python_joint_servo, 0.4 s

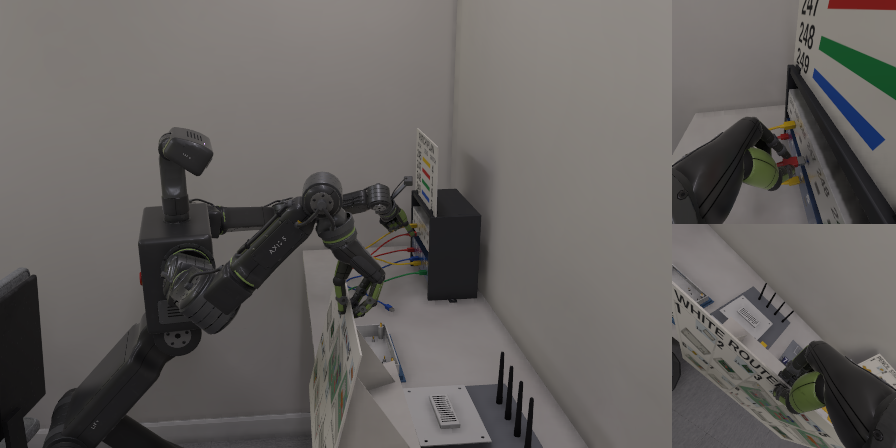R joints 159 77 -114 65 90 -115 -13, 321 -591 374, -27 1 -96, 96 0 -27, 0, tips 15 36 124, 21 49 125, 4 48 124, -12 45 120, -28 48 109. L joints 79 23 -59 57 18 -92 123, 728 303 182, 60 -3 -80, -2 -100 3, 1, tips 14 -34 125, 16 -56 126, 6 -45 63, -10 -42 56, -22 -42 51. Torso joints 345. Base. Camera 71 -1679 905, 20 93 -32, 98 -21 -2
right.servo_j([2.773, 1.338, -1.983, 1.143, 1.569, -2.010, -0.229])
right.gripper.move(0.000)
right.move_thumb(0.015, 0.036, 0.124)
right.move_index(0.021, 0.049, 0.125)
right.move_middle(0.004, 0.048, 0.124)
right.move_ring(-0.012, 0.045, 0.120)
right.move_little(-0.028, 0.048, 0.109)
left.servo_j([1.384, 0.393, -1.023, 0.995, 0.322, -1.600, 2.141])
left.gripper.move(0.001)
left.move_thumb(0.014, -0.034, 0.125)
left.move_index(0.016, -0.056, 0.126)
left.move_middle(0.006, -0.045, 0.063)
left.move_ring(-0.010, -0.042, 0.056)
left.move_little(-0.022, -0.042, 0.051)
torso.move(0.345)
base.move(0.000, 0.000, 0.000)

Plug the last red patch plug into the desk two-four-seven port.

right.servo_j([2.773, 1.335, -1.983, 1.141, 1.569, -2.011, -0.229])
right.move_thumb(0.014, 0.063, 0.112)
right.move_index(0.019, 0.032, 0.117)
right.move_middle(0.005, 0.044, 0.122)
right.move_ring(-0.011, 0.041, 0.118)
left.servo_j([1.398, 0.369, -1.024, 0.943, 0.319, -1.579, 2.129])
left.gripper.move(0.000)
left.move_thumb(0.019, -0.067, 0.110)
left.move_index(0.023, -0.024, 0.109)
left.move_middle(0.006, -0.044, 0.063)
left.move_little(-0.021, -0.041, 0.051)
